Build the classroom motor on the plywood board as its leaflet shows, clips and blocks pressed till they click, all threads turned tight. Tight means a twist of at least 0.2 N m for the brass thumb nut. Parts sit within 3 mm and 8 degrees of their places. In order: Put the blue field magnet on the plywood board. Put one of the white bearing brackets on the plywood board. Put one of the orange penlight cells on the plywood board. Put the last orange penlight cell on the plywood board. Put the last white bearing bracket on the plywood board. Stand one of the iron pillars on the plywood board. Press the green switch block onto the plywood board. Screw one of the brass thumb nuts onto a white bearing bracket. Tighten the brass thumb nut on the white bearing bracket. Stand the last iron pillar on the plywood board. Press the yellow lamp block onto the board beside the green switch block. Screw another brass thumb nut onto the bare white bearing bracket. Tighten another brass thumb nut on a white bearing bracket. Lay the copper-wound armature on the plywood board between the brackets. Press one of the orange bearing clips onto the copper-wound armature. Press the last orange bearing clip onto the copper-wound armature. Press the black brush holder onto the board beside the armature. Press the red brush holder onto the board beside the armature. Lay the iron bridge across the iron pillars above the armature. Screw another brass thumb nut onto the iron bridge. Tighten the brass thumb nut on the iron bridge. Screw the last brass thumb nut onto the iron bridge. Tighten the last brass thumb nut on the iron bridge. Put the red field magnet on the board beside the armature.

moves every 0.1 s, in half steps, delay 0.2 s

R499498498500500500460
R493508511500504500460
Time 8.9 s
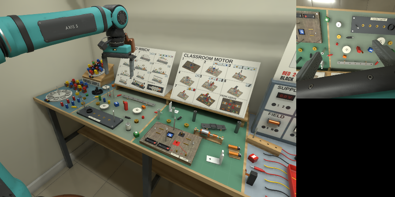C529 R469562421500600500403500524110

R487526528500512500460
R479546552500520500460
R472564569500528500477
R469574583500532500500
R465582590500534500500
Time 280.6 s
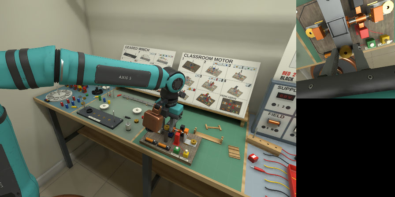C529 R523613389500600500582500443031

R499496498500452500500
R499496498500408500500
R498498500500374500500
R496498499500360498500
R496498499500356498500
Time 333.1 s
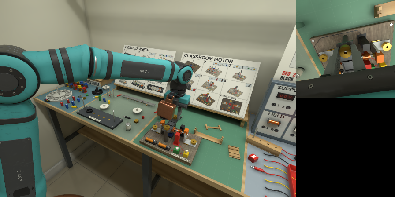C529 R535613409500600500587500450023

R496498499500530500500
R496498499500554500500
R496498499500554500500
R496498499502536500500
hold
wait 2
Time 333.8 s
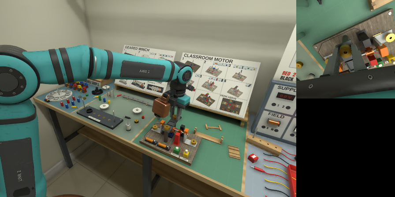C529 R535613409500600500573500431025

hold
R498496500500502500515
hold
hold
hold
R501482496
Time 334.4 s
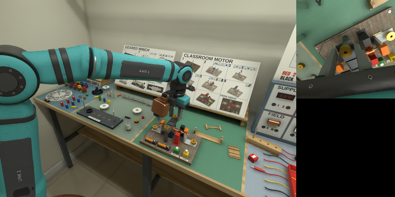C529 R535613409500600500571500430040

R503456495
R525438484500492500500
R553438468500476500500
R584456453500462500500
R603476443500454500500
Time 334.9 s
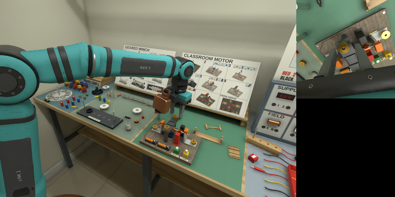C529 R537607408500600500572500431040

R610490439500450500500
R613496438500450498500
R613496436500450498500
R613496436499450498500
R613496436499450498500
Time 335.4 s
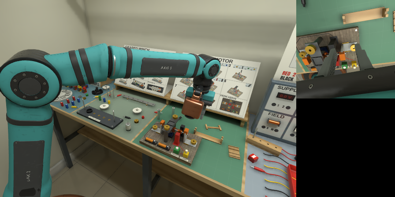C529 R558603397499600500591501458040

R613498436499450498500
R613498436500450498500
R613498438500452498500
R611502437500452498500
R611508437498452500500
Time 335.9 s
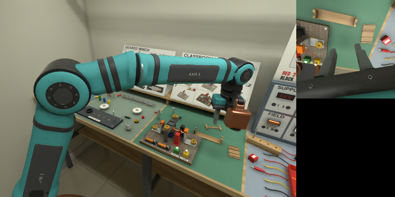C529 R582603384499600500600501493040

R608520439498450500500
R603538442500450498500
R589558448500454498500
R570576458500464498500
R549582471500476498500
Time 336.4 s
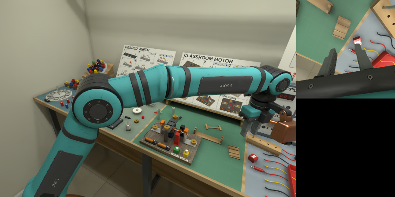C529 R604607371499600500596501528040

R527580482
R513560491
R503532497
hold
hold
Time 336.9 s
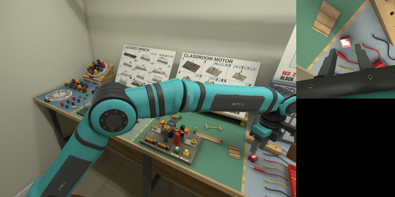C529 R613623366500600500591500541040

hold
R498512500500498500500
R499526498
R499540498
R499546498
R498544500
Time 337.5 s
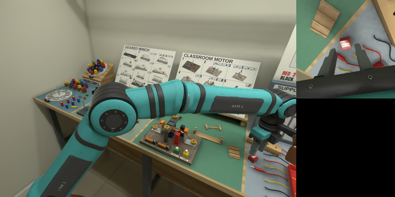C529 R613625366500600500591500542040

R498536500
R498522500
hold
hold
hold
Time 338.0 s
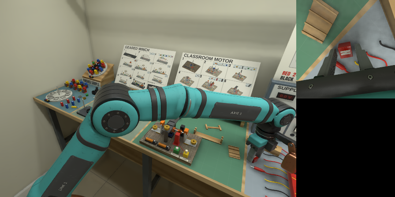C529 R613634366500600500591500542040

hold
R499496498500500500460
hold
hold
hold
R498482500
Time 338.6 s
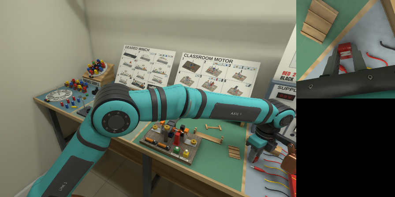C529 R613635366500600500591500542025

R498454500
R496420501
R491392502
R476380506500496500500
R450382516500490500500
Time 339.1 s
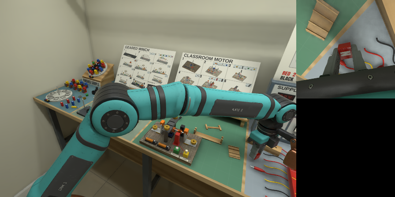C529 R613627366500600500591500542025

R421398527500484500500
R396424538500478500500
R380452542500474500500
R373474546500474500500
R368486549500474500500
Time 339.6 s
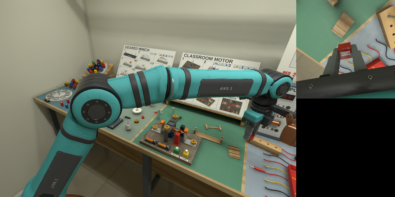C529 R600607371500600500586500550025

R366492549500474500500
R366494549500474500500
R367496547500472500500
R366496549502472500500
R366496549501474502500
